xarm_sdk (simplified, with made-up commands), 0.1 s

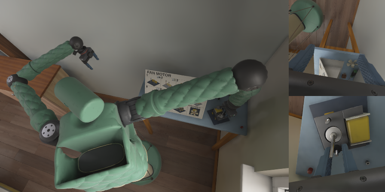R 23 -857 80, 0 0 -100, 100 -1 0, 22. L 622 7 383, -12 -17 -98, 82 -58 0, 90. Base. Camera -312 -313 1296, 49 1 -87, -24 -96 -15
right.set_servo_cartesian([23.0, -857.0, 79.5, 180.0, -0.2, 89.7])
right.set_gripper_position(168)
left.set_servo_cartesian([622.3, 7.4, 382.8, 179.9, 11.8, 54.8])
left.set_gripper_position(693)
base.move(0.0, 0.0, 0.0)

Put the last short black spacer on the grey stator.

right.set_servo_cartesian([23.0, -857.4, 114.6, 180.0, -0.2, 89.7])
left.set_servo_cartesian([622.2, 7.8, 382.9, 179.9, 11.8, 54.8])
